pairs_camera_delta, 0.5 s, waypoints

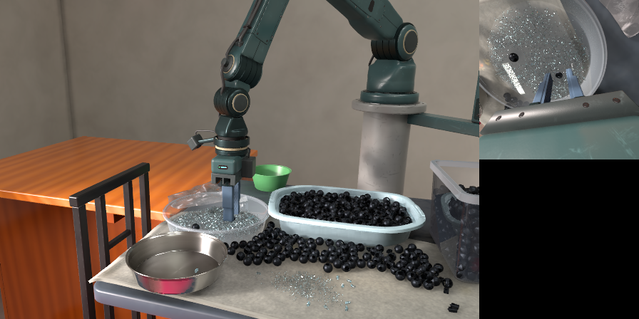R -16 104 827, -1 97 25, 26 -24 93, 28. Camera 334, 1 -97 -25

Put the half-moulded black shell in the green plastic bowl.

position x=+0 y=+8 z=+2 rotation rx=+0.0 ry=-0.3 rz=-0.1
